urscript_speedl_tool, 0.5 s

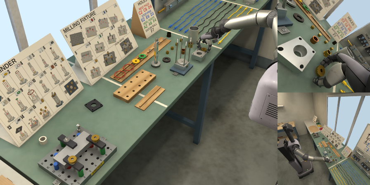R 358 963 1508, 0 100 0, -74 0 68, 40, tips 12 13 104, 20 65 105, 6 66 105, -8 34 56. Base. Camera 1819, 0 65 76, 100 1 0

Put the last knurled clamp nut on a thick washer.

speedl(in_tool([0.000, 0.000, 0.000, 0.00, 0.00, 0.00]), a=5)
rq_move(178)
set_thumb([0.000, 0.017, 0.000])
set_index([-0.002, -0.016, 0.000])
set_middle([0.000, -0.018, 0.000])
set_ring([0.000, 0.000, 0.000])
set_base([0.000, 0.000, 0.000])
